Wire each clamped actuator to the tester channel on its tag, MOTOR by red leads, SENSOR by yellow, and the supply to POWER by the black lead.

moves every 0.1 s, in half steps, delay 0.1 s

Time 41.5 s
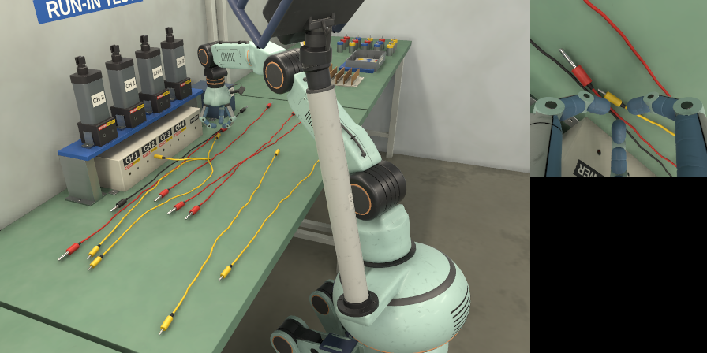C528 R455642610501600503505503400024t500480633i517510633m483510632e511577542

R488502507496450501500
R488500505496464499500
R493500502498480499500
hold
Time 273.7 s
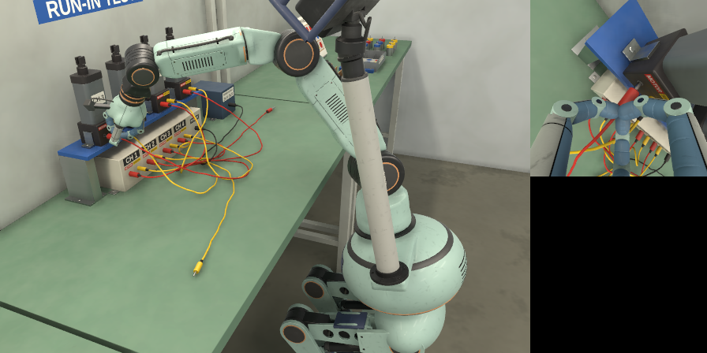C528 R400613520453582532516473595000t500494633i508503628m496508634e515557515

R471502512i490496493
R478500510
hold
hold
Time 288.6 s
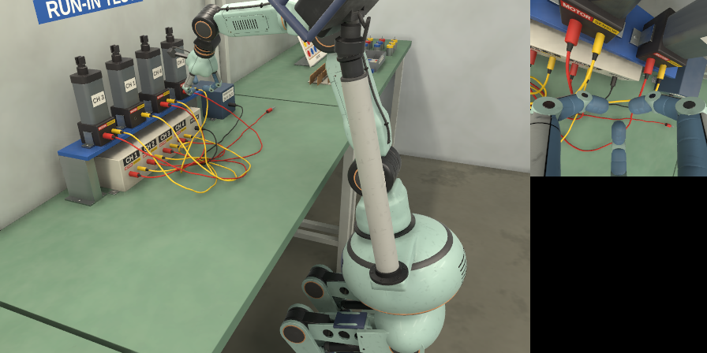C528 R448604596478587545563477575027t500478633i518511632m481511632e538547527

R593556553499530498500
R592552555499530498500
R579538570497532497500
R542502590497534497500
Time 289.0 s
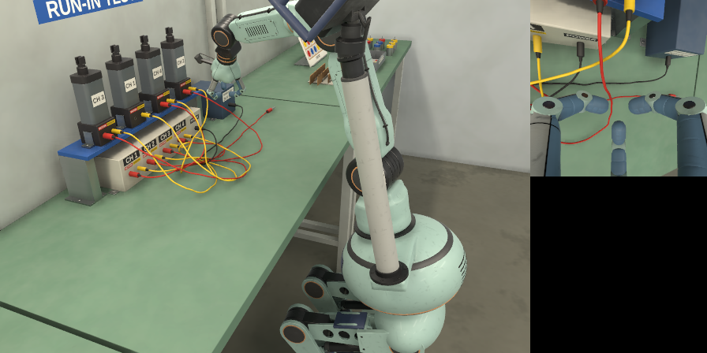C528 R468614610490588547578478558027t500478633i518511632m481511632e541546527

R506472604497536497500
R505484614497538497500
R523516611496540499500
R541544598498538499500
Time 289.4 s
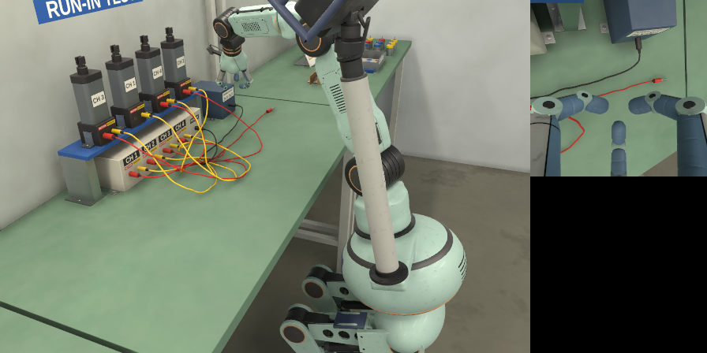C528 R472612633504590544591478535027t500478633i518511632m481511632e529555544

R554564583500536500500
R562572579500536500500
R562574577500532500500
R560578577500526500500
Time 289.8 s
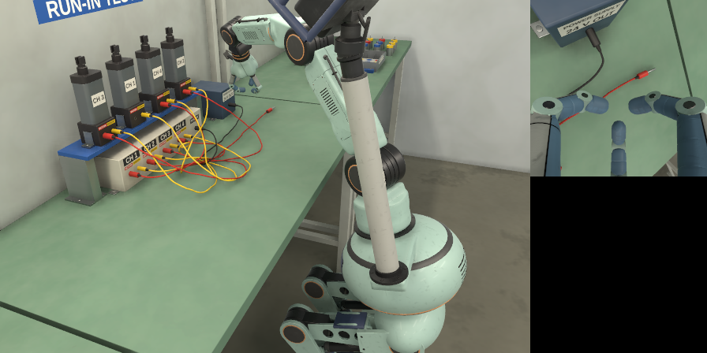C528 R485626651516591539597479509027t500478633i519511632m481511632e525563557

R552572570500518500500
R540560556501510498500
R524542537
R511522518
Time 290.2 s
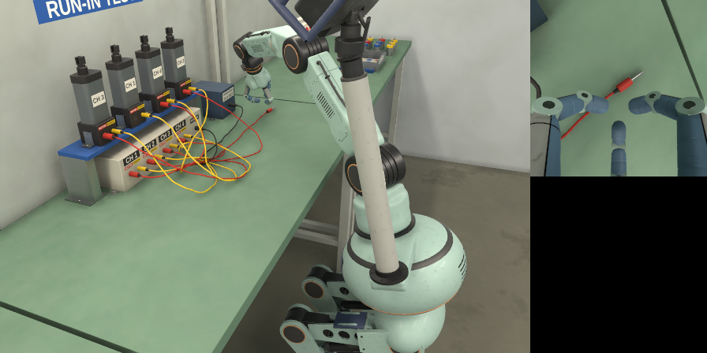C528 R496641665521591537598478498027t500478633i519511632m481511632e525571567

hold
hold
hold
hold
R501520504499504502500
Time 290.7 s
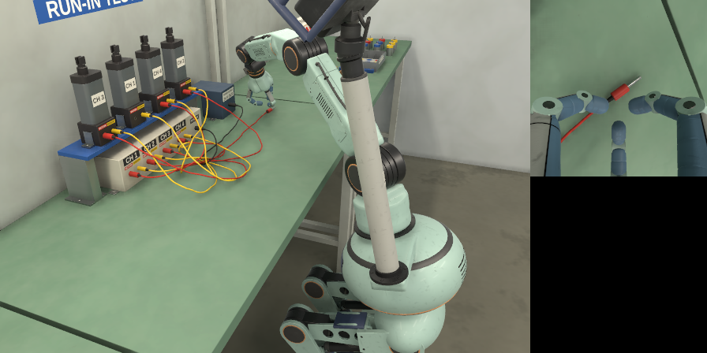C528 R496642666521590537598478498027t500478633i519511632m481511632e525571568

R502538509499506502500
R501542511500506500500
R500534506502506501500
R499526502
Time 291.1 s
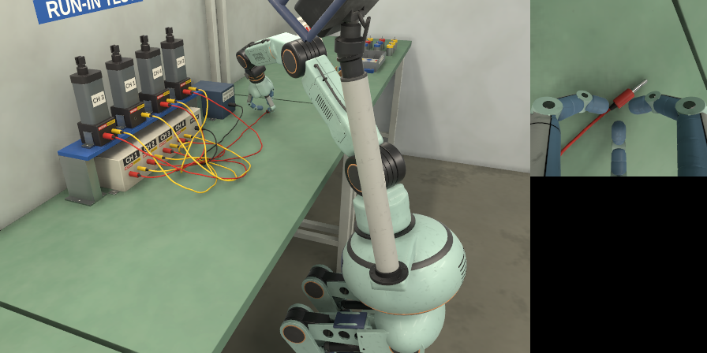C528 R497650668522591536598479494027t500478633i519511632m481511632e524574570

R500520500t500506500i496498500m504497500
R500514500
hold
Rt500504500m504498501
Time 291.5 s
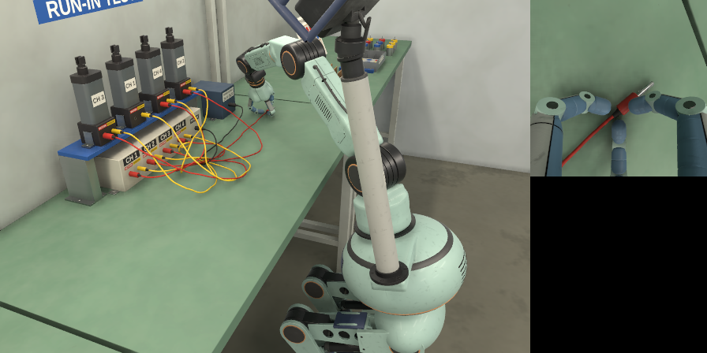C528 R497652668522590537598479493021t500483633i518511632m485509632e523575571

Rt500504500m504498500
Rm504498500
Rt500504500i501500501m504497500
Rt500504500m504497500
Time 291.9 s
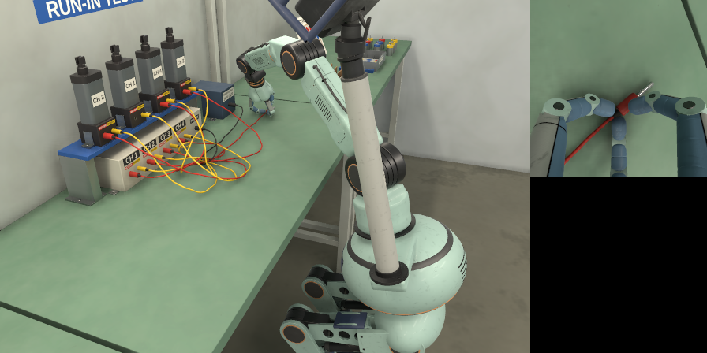C528 R497652668522590537598479493016t500487633i518511632m489507632e523575570

R500512500t500504500m502499500
Rt500504500i501501502m499500500
Rt500501499i498499501m502498499
Rt500503498i495497499m505496497
hold
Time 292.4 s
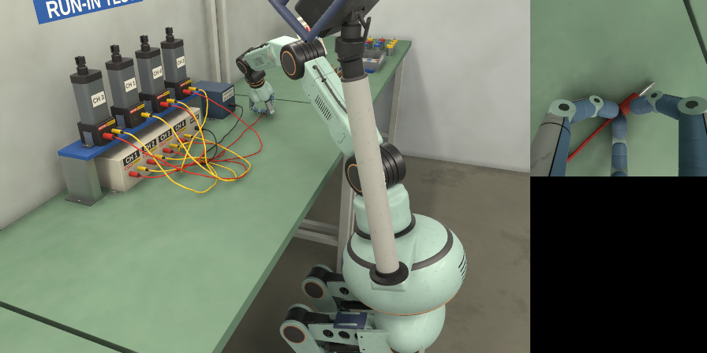C528 R497652668522590537598479493013t500491633i520512631m491506632e523575570

R500500500
R500490500
R502478501m505496497
R502466501i500500501m504497498
